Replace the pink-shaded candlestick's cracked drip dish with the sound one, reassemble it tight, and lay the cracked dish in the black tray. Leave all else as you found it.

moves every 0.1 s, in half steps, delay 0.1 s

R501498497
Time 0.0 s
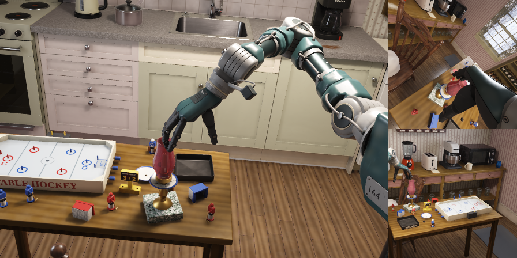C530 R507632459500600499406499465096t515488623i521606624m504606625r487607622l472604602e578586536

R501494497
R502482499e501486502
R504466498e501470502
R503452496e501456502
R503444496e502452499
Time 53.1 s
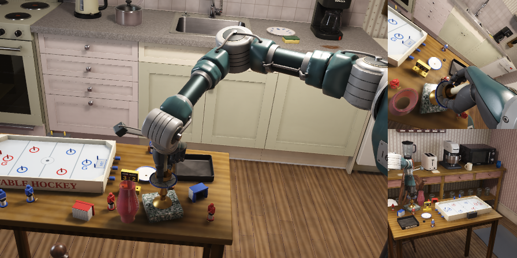C530 R491661467502600500506500600035t517519624i525569625m505569625r490543556l478542551e533586504

R500502496501402502500
R502502495500402500500
R502502495500402500500
R504502494498402501500
R504502494499400503500
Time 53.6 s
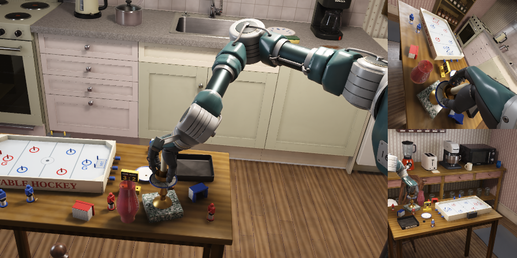C530 R490661467503600502427501568035t517519624i525569625m505569625r490543556l478542551e544585518

R506502495501400502500
R506502495500400500500
R506502495500402500500
R506502495498412501500
R505502497499424503500
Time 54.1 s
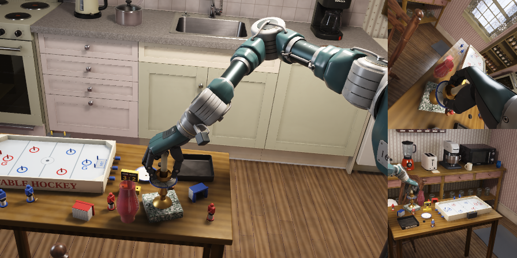C530 R490661466501600504401502486035t517519624i525569625m505569625r490543556l478542551e561586531

R505502497499442503500
R504502498498460501500
R502502499500480500500
R502502499500492500500
hold
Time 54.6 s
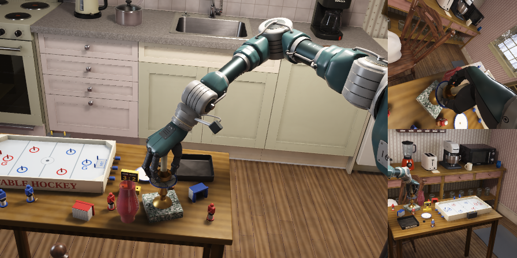C530 R490661466499600503417501444035t517519624i525569625m505569625r490543556l478542551e566587534

hold
hold
R504498498
R504494498
R504490498
R504486498
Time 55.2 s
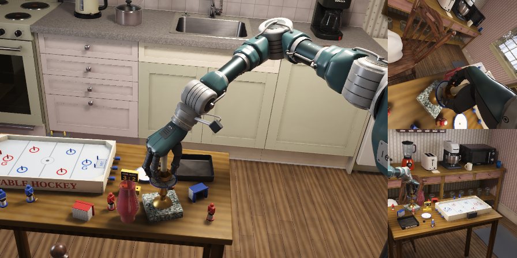C530 R491661466499600503418501443035t517519624i525569625m505569625r490543556l478542551e566587534

R503486496
hold
R502496499
hold
hold
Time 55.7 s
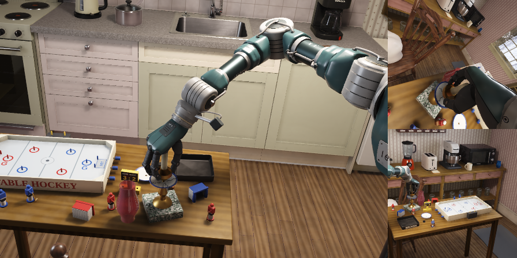C530 R491659466499600503418501443035t517519624i525569625m505569625r490543556l478542551e567586534

R502478499500502500500
R497464508500508500500
R484474535499526503500
R470500566499548503500
R461528591498564501500
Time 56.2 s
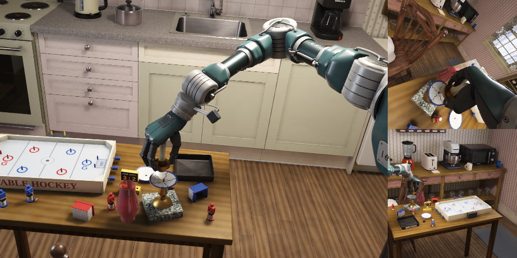C530 R488655471499600503411500454035t517519624i525569625m505569625r490543556l478542551e569586535

R454544601496572502500
R453552604498576501500
R453552604498576501500
R453552602498576501500e459498480
R453552604498576501500e445500471
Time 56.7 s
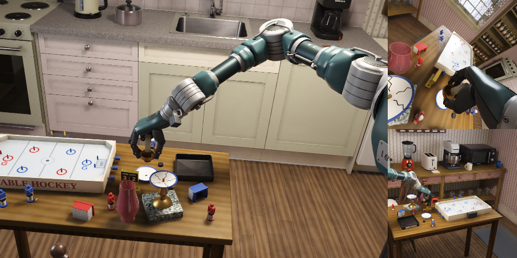C530 R476668498499600501402499519035t517519624i525569625m505569626r490543556l478542551e567587535

R451550603500576500500e438502462
R453550604500574500500e436512456
R458548595500570500500e432520449
R463542583500562500500e435526445
R472528561500546500500e446520451
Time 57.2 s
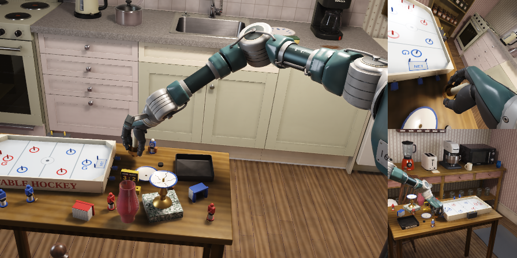C530 R463682527500600499438501578035t517519624i525569625m505569626r490543556l478542551e549590522

R482516540501530502500e462520463
R494506519503516501500
hold
hold
hold
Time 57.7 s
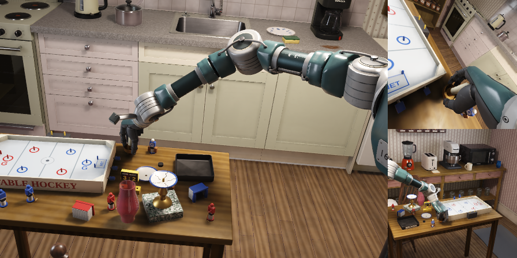C530 R460685532500600500450500586035t517519624i525569625m505569626r490543556l478542551e544593518

R502498499
R502502499
R502506499
R501506497
R504506498
R504496498
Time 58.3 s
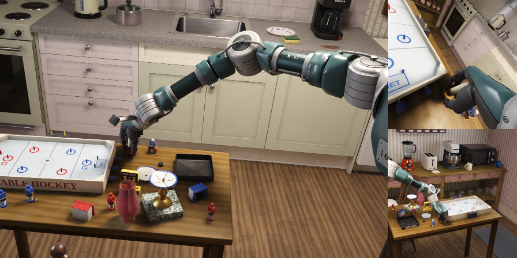C530 R460686532500600500450500586035t516519624i525569625m505569625r490543556l478542551e544593517

hold
hold
hold
hold
hold
